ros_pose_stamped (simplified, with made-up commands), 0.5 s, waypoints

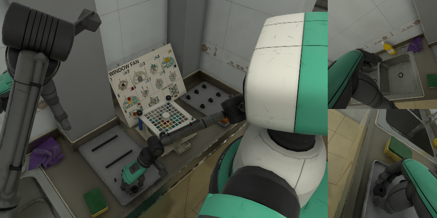R 408 -33 795, 0 1 -100, 54 84 1, 21, tips 15 27 124, 24 63 126, 7 63 125, -9 40 62, -21 39 55. L 424 173 1387, 0 0 -100, -100 0 0, 96, tips 15 12 123, 21 -106 124, 4 -106 125, -13 -107 122, -28 -104 102. Base. Camera 59 356 1719, 35 -64 -69, -87 -49 1
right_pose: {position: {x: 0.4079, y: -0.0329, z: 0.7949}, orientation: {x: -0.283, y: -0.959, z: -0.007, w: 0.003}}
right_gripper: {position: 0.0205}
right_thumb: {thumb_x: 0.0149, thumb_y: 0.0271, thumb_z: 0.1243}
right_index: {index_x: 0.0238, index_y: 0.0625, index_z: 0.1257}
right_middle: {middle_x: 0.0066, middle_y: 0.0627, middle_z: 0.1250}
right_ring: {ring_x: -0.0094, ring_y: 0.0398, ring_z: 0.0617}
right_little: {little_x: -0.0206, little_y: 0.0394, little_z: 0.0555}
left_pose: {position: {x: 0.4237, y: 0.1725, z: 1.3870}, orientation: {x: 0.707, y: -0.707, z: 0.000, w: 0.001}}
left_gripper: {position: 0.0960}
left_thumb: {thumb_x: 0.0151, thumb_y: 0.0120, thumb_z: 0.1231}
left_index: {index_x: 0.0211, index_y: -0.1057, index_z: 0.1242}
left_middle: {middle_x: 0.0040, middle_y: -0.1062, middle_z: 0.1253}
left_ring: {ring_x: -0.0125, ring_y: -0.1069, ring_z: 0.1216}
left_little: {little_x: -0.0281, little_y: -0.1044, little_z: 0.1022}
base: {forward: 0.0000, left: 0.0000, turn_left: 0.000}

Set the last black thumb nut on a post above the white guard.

right_pose: {position: {x: 0.4073, y: -0.0348, z: 0.8098}, orientation: {x: -0.283, y: -0.959, z: -0.007, w: 0.003}}
right_gripper: {position: 0.0058}
right_thumb: {thumb_x: 0.0159, thumb_y: 0.0394, thumb_z: 0.1214}
right_index: {index_x: 0.0226, index_y: 0.0555, index_z: 0.1238}
right_middle: {middle_x: 0.0065, middle_y: 0.0571, middle_z: 0.1230}
right_ring: {ring_x: -0.0094, ring_y: 0.0407, ring_z: 0.0572}
right_little: {little_x: -0.0209, little_y: 0.0402, little_z: 0.0523}
left_pose: {position: {x: 0.4238, y: 0.1724, z: 1.3870}, orientation: {x: 0.707, y: -0.707, z: 0.000, w: 0.001}}
base: {forward: 0.0001, left: 0.0000, turn_left: 0.000}
